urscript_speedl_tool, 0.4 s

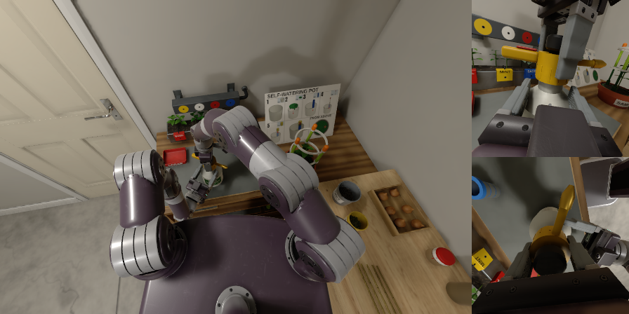R -121 767 434, 0 100 0, 3 0 -100, 62. L -127 813 418, 43 -12 89, 90 0 -44, 73. Base. Camera 950, 0 86 52, 100 0 0

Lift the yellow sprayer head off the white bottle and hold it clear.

speedl(in_tool([0.000, 0.000, -0.001, -0.01, 0.00, -2.02]), a=5) # right
rq_move(116) # right
speedl(in_tool([0.000, 0.000, -0.001, 0.00, 0.00, 0.00]), a=5) # left
rq_move(71) # left
set_base([0.000, 0.000, 0.000])
